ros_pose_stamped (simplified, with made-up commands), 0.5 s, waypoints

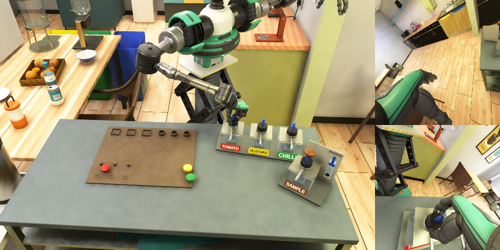R 399 -247 137, 2 1 -100, -11 99 1, 35, tips 14 19 124, 24 69 126, 6 68 125, -10 43 55, -22 42 51. L 380 399 465, 0 0 -100, -100 0 0, 96, tips 15 12 123, 21 -106 124, 4 -106 125, -13 -107 122, -28 -104 102. Base. Camera 1083 -1080 985, -59 49 -64, 65 76 -1
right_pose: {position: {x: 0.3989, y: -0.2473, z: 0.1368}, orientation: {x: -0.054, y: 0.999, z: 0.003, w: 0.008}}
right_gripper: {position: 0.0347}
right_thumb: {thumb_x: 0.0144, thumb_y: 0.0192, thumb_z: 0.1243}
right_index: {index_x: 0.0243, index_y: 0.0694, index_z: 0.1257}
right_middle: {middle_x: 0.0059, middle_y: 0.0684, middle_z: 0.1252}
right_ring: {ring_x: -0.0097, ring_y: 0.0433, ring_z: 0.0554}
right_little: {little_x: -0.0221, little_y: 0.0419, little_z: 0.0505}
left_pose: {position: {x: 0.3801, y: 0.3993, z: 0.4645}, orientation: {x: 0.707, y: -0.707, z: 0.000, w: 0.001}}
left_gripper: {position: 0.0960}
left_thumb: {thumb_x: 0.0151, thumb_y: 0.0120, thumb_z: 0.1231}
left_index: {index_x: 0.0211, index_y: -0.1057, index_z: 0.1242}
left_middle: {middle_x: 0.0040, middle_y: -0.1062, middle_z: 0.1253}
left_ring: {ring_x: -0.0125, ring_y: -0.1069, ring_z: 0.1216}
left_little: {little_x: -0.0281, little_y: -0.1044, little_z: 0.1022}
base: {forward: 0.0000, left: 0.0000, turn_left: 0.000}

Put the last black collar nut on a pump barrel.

right_pose: {position: {x: 0.3983, y: -0.2474, z: 0.1354}, orientation: {x: -0.050, y: 0.999, z: 0.003, w: 0.008}}
right_gripper: {position: 0.0370}
right_thumb: {thumb_x: 0.0147, thumb_y: 0.0175, thumb_z: 0.1243}
right_index: {index_x: 0.0242, index_y: 0.0711, index_z: 0.1258}
right_middle: {middle_x: 0.0059, middle_y: 0.0700, middle_z: 0.1253}
right_ring: {ring_x: -0.0098, ring_y: 0.0435, ring_z: 0.0553}
right_little: {little_x: -0.0218, little_y: 0.0419, little_z: 0.0504}
left_pose: {position: {x: 0.3808, y: 0.3996, z: 0.4643}, orientation: {x: 0.707, y: -0.707, z: 0.000, w: 0.001}}
base: {forward: 0.0001, left: 0.0001, turn_left: 0.000}
